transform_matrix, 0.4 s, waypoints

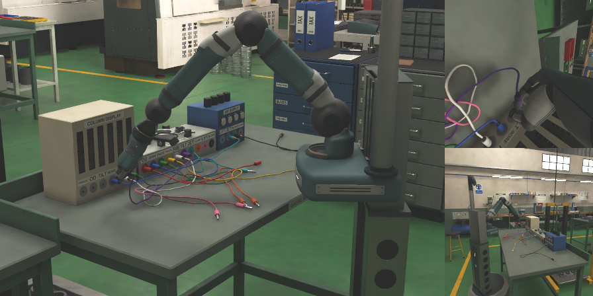R 664 -45 94, 30 -59 -75, 52 76 -39, 1, tips 19 36 107, 18 59 108, 6 45 62. Base. Camera 295 1942 767, 4 -96 -28, -100 -4 0
matrix: -0.800 0.520 0.299 0.664 0.272 0.759 -0.591 -0.045 -0.534 -0.392 -0.749 0.094; gripper: 0.001; thumb: 0.019 0.036 0.107; index: 0.018 0.059 0.108; middle: 0.006 0.045 0.062
base: 0.000 0.000 0.000

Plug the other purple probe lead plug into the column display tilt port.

matrix: -0.785 0.481 0.390 0.710 0.148 0.758 -0.636 -0.083 -0.602 -0.441 -0.666 0.044; thumb: 0.022 0.060 0.088; index: 0.023 0.037 0.092; middle: 0.006 0.045 0.063
